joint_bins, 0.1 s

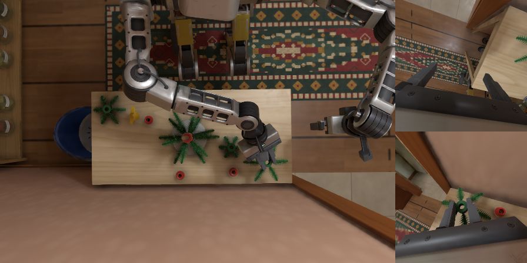R joints 110 3 -104 79 -110 51 63, 575 121 897, 66 34 -67, 46 -89 0, 26. L joints 110 53 -90 83 -79 107 -148, 476 318 923, 0 0 -100, 0 -100 0, 110. Torso joints 221. Camera 478 -62 1836, -1 -2 -100, 7 100 -3

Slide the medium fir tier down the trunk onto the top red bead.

135 139 131 136 138 129 118 2 128 128 128 128 128 128 128 255 129
